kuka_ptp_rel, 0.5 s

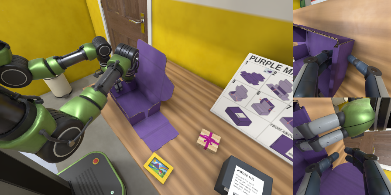R joints -26 8 93 13 -88 -44, 529 116 941, 27 81 -53, 17 50 85, 13, tips 0 -16 145, 12 14 146, -12 15 146. L joints -8 -1 99 -8 -98 -83, 466 110 863, 1 -53 -85, 0 85 -53, 27, tips 0 22 146, 12 -21 147, -12 -23 147. Torso joints 716. Base. Camera 247 -448 1371, 42 56 -71, 78 -63 -3

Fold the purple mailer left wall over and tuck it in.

L: PTP_REL {A1 -0.18, A2 0.18, A3 -0.33, A4 -0.54, A5 -0.01, A6 -0.36}
L: GRIP(0.0)
L: SET_thumb({thumb_x 0.0, thumb_y -13.8, thumb_z -5.5})
L: SET_index({index_x 0.0, index_y 8.7, index_z -3.4})
L: SET_middle({middle_x 0.0, middle_y 11.0, middle_z -3.3})
